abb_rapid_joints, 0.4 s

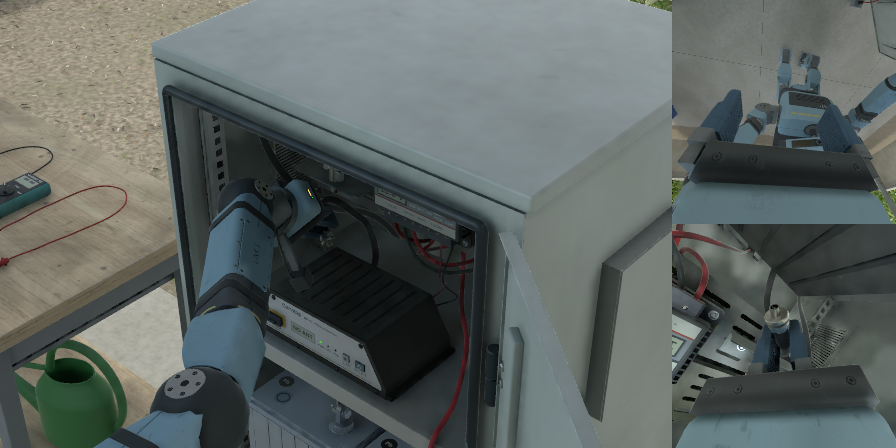R joints 99 1 -100 44 59 -51 3, 918 -10 136, 83 2 -55, -47 57 -68, 16. L joints 169 19 -138 66 -24 116 -150, 454 237 569, 0 0 -100, 0 -100 0, 94. Torso joints 462. Camera -56 -971 1020, 61 58 -55, 68 -73 -3
T_ROB_R: MoveAbsJ [99.5,0.5,-99.9,43.8,58.9,-51.2,2.9], vmax, fine, tool0;
T_ROB_R: g_MoveTo 15.6;
T_ROB_L: MoveAbsJ [168.9,18.6,-138.4,66.3,-23.6,115.5,-150.2], vmax, fine, tool0;
T_ROB_L: g_MoveTo 94.0;
Set_torso [462.1];

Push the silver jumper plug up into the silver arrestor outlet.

T_ROB_R: MoveAbsJ [100.9,5.6,-104.9,53.0,51.8,-39.8,-6.4], vmax, fine, tool0;
T_ROB_R: g_MoveTo 14.0;
T_ROB_L: MoveAbsJ [169.1,18.7,-138.4,66.6,-23.6,115.5,-150.1], vmax, fine, tool0;
